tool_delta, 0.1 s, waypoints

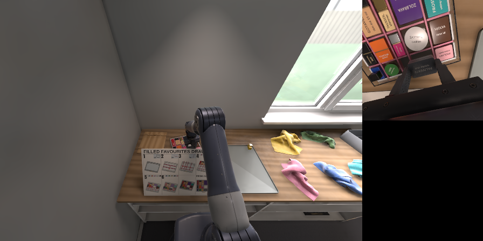R 80 749 576, 6 100 3, 96 -7 26, 53. Base. Camera 825, 0 64 77, 100 0 0

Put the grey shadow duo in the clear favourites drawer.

R500502514501499500490 B500500500
